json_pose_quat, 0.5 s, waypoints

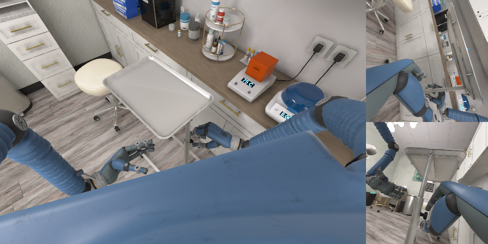R 507 -203 607, 33 72 -61, 58 35 73, 22, tips 26 41 198, 28 108 199, 11 70 119, -18 65 106. L 437 65 710, -20 -97 12, -90 23 38, 154, tips 26 17 196, 37 -167 199, 7 -168 200, -22 -169 194. Head -16 56. Camera 88 -22 1469, 54 -15 -83, -27 -96 0
{"right": {"position": [0.507, -0.203, 0.607], "rotation": [0.006, 0.358, 0.822, 0.442], "gripper": 0.022, "thumb": [0.026, 0.041, 0.198], "index": [0.028, 0.108, 0.199], "middle": [0.011, 0.070, 0.119], "ring": [-0.018, 0.065, 0.106]}, "left": {"position": [0.437, 0.065, 0.710], "rotation": [0.659, 0.513, -0.423, 0.352], "gripper": 0.154, "thumb": [0.026, 0.017, 0.196], "index": [0.037, -0.167, 0.199], "middle": [0.007, -0.168, 0.200], "ring": [-0.022, -0.169, 0.194]}, "head": [-0.278, 0.970]}

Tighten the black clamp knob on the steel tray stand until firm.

{"right": {"position": [0.504, -0.204, 0.603], "rotation": [0.103, 0.285, 0.763, 0.571], "middle": [0.011, 0.070, 0.120], "ring": [-0.018, 0.064, 0.106]}, "left": {"position": [0.437, 0.066, 0.710], "rotation": [0.660, 0.511, -0.423, 0.353]}}
